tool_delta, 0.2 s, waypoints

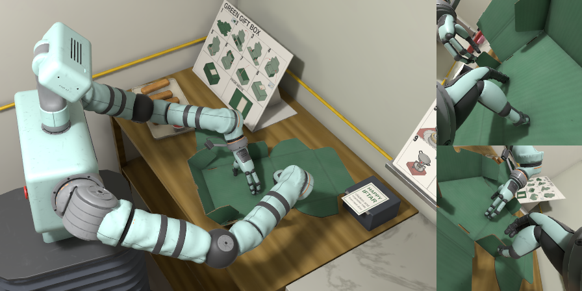R 163 1287 1157, 9 99 13, -23 -10 97, 29, tips 13 20 104, 18 60 105, 3 62 105. L 62 1359 1267, 2 100 -2, -58 3 81, 81, tips 13 8 102, 18 -89 104, 4 -92 105. Base. Camera 1372, -1 69 73, 100 2 0

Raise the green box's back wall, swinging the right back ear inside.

R501499528500500500505t499496501i500502500m500499500 L500502516499501501500t499497501i500500500m501495500 B500500500
